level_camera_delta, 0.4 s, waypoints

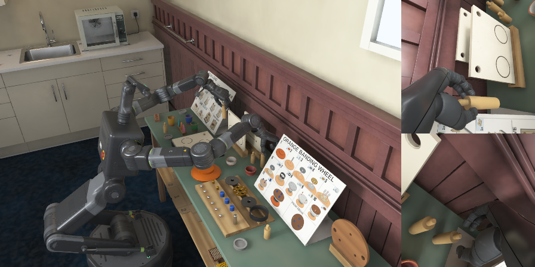R 312 992 1454, 6 98 -20, 96 0 29, 36, tips 15 21 124, 24 72 125, 6 72 125, -10 40 66, -21 39 59. L 101 912 1849, 22 91 34, -85 1 53, 18, tips 15 -30 124, 24 -63 125, 6 -63 125, -10 -42 57, -22 -41 51. Base. Camera 1120, -2 51 86, 100 4 0

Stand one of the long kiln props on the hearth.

R500500500500500500500t500500500i500500500m500500500r500500500l500500500 L413526467500500501485t501477492i498512496m499512494r499499499l500500500 B500500500
